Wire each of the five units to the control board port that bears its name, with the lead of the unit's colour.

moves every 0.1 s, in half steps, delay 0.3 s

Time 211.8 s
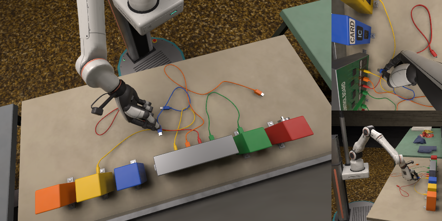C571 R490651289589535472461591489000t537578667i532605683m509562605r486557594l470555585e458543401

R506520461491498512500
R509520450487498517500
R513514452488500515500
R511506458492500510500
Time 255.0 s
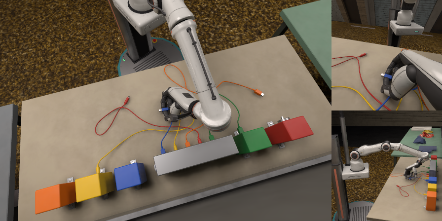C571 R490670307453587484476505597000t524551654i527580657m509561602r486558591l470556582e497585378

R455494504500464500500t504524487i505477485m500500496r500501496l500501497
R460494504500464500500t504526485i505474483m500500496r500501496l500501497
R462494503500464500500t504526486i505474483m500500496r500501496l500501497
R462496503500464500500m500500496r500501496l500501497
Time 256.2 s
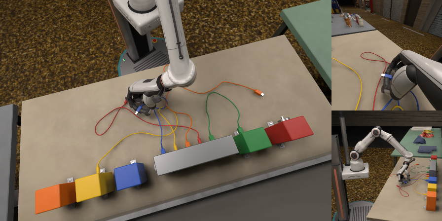C571 R465668306480586454413506549000t523551654i526580657m509564589r486560580l469559573e484547398

R465498489498464501500
R464498487498464501500
R463498483500464500500
R466498479500466500500
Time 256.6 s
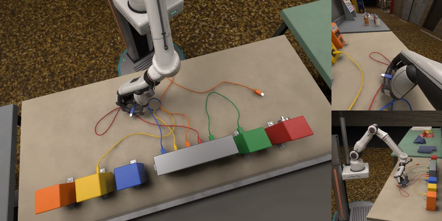C571 R458669303493586450403506523000t523551654i526580657m509564589r486560580l469559573e478542404

R471500468498466501500
R479504462498466501500
R493508462498472501500
R506508468498480501500
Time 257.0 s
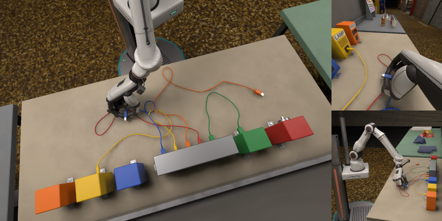C571 R452669299505587450400506500000t523551654i526580657m509564589r486560580l469559573e473539406

R509510476498488501500
R505510485
R502508496
Rt504523488i504477486m500501499r500502498l500501499
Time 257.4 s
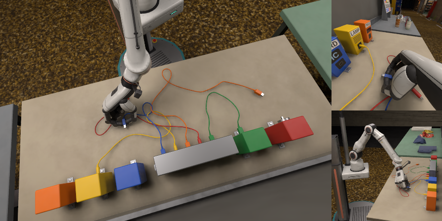C571 R452671291515587452402505479000t523551654i526580657m509564589r486560580l469559573e469541403

Rt504522489i504478487
Rt504524488i504476485r500501499
Rt505526486i505474483
hold
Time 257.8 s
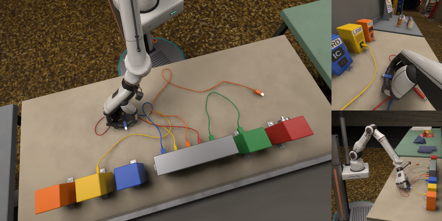C571 R452672290515586452402505479000t523551654i527580657m509564589r486561579l468560572e469542402

Rm500499501
hold
hold
hold
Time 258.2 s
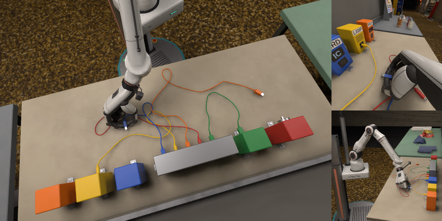C571 R452672290515586452402505479000t523551654i526580657m509564588r486561579l468560572e470542402

hold
R502490492
R508478479499498498500
R515478460499494498500
R520486445500490500500t504524487i505476484
R525494438500488500500t504522489i505478486m500501499
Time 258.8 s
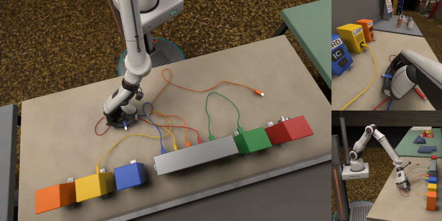C571 R452672290515586452402505479000t523551654i526580657m509564589r486561579l468560572e470542402

R527500441500488500500t504519490i504480488
R523506453500490500500t504522489i504478486
R515510467498492501500t504524487i505476484
R507512481t505526485i505474482m500499501
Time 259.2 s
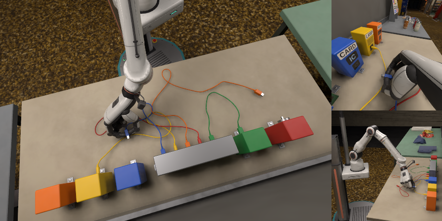C571 R457669278518586453404506473000t523551654i526580657m509564589r486561579l468560572e470545398

R502512496
R501506502t505525487i504475484
R499502503t505521490i504479487m500501498r500501499
Rt504517492i503482489
